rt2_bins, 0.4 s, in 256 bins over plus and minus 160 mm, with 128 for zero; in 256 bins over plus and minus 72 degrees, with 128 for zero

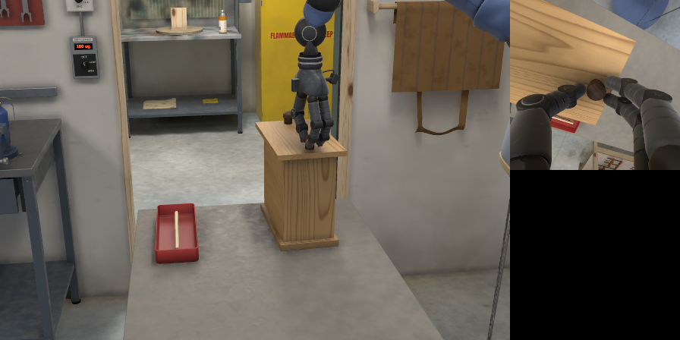R 659 -99 304, -1 2 -100, -52 85 2, 28, tips 0 -26 176, 15 25 178, -15 25 178. Base. Camera 668 1509 797, 8 -94 -34, -100 -8 -1

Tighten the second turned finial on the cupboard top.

0 128 129 129 128 127 201 208 128 128 128 128 128 128 128 128 128 128 128 128
